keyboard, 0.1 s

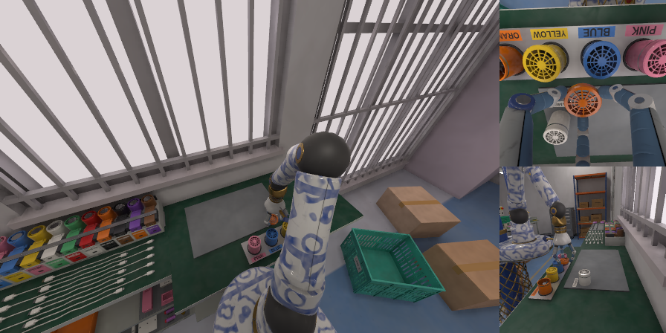R 109 699 459, -1 100 0, -99 -1 13, 50, tips 0 -33 146, 29 17 146, -28 16 146. Base. Camera 1549, 0 63 77, 100 0 0

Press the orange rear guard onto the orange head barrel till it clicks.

> d23 r4 w2 x15
